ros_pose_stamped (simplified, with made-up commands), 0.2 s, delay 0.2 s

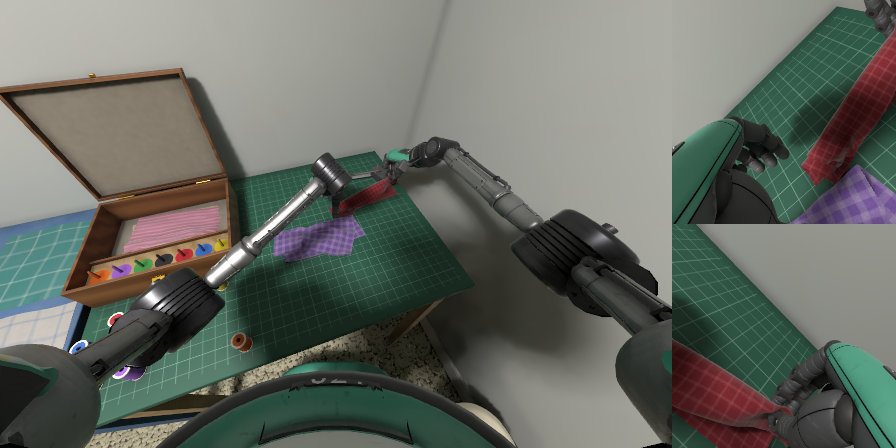R 691 -177 53, 13 7 -99, 83 53 14, 0, tips 16 40 124, 21 55 125, 4 54 125, -12 49 122, -27 51 109. L 547 9 80, 0 -1 -100, -99 -16 0, 65, tips 15 -7 124, 21 -87 126, 4 -87 125, -12 -88 122, -28 -89 109. Base. Head 0 48. Camera 108 0 550, 61 0 -79, 0 -100 0
right_pose: {position: {x: 0.6905, y: -0.1769, z: 0.0533}, orientation: {x: 0.478, y: 0.875, z: 0.061, w: 0.038}}
right_gripper: {position: 0.0000}
right_thumb: {thumb_x: 0.0156, thumb_y: 0.0403, thumb_z: 0.1238}
right_index: {index_x: 0.0205, index_y: 0.0549, index_z: 0.1254}
right_middle: {middle_x: 0.0039, middle_y: 0.0542, middle_z: 0.1251}
right_ring: {ring_x: -0.0121, ring_y: 0.0491, ring_z: 0.1217}
right_little: {little_x: -0.0272, little_y: 0.0508, little_z: 0.1095}
left_pose: {position: {x: 0.5470, y: 0.0088, z: 0.0796}, orientation: {x: 0.761, y: -0.648, z: 0.003, w: 0.003}}
left_gripper: {position: 0.0651}
left_thumb: {thumb_x: 0.0150, thumb_y: -0.0068, thumb_z: 0.1244}
left_index: {index_x: 0.0211, index_y: -0.0868, index_z: 0.1256}
left_middle: {middle_x: 0.0038, middle_y: -0.0870, middle_z: 0.1252}
left_ring: {ring_x: -0.0121, ring_y: -0.0876, ring_z: 0.1220}
left_little: {little_x: -0.0276, little_y: -0.0890, little_z: 0.1093}
base: {forward: 0.0000, left: 0.0000, turn_left: 0.000}
head: {pan: 0.000, tilt: 0.839}

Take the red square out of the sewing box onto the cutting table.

right_pose: {position: {x: 0.6904, y: -0.1770, z: 0.0532}, orientation: {x: 0.478, y: 0.875, z: 0.062, w: 0.038}}
right_thumb: {thumb_x: 0.0158, thumb_y: 0.0459, thumb_z: 0.1219}
right_index: {index_x: 0.0210, index_y: 0.0507, index_z: 0.1243}
right_middle: {middle_x: 0.0041, middle_y: 0.0532, middle_z: 0.1249}
right_little: {little_x: -0.0271, little_y: 0.0513, little_z: 0.1095}
left_pose: {position: {x: 0.5792, y: -0.0115, z: 0.0701}, orientation: {x: 0.767, y: -0.642, z: 0.010, w: -0.004}}
left_gripper: {position: 0.0653}
left_thumb: {thumb_x: 0.0151, thumb_y: -0.0072, thumb_z: 0.1244}
left_index: {index_x: 0.0211, index_y: -0.0871, index_z: 0.1258}
left_middle: {middle_x: 0.0038, middle_y: -0.0877, middle_z: 0.1254}
left_ring: {ring_x: -0.0121, ring_y: -0.0878, ring_z: 0.1220}
left_little: {little_x: -0.0277, little_y: -0.0898, little_z: 0.1093}
